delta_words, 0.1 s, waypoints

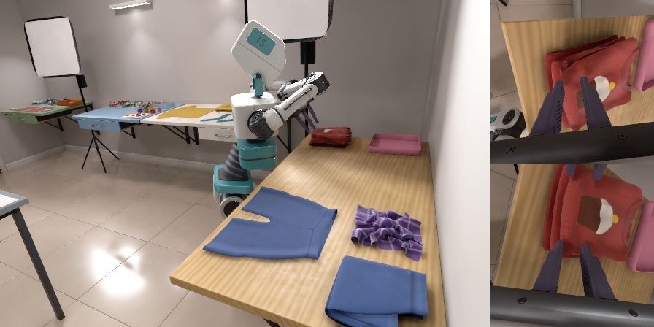R 328 490 1633, 56 83 2, 79 -53 -29, 26. L 370 490 1747, 43 83 -35, 80 -53 -29, 26. Base. Camera 1369, -3 38 92, 100 8 0

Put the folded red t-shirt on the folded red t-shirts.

R up 7 tipaway 1 tipleft 2 L up 8 tipaway 1 tipleft 2 B500500500
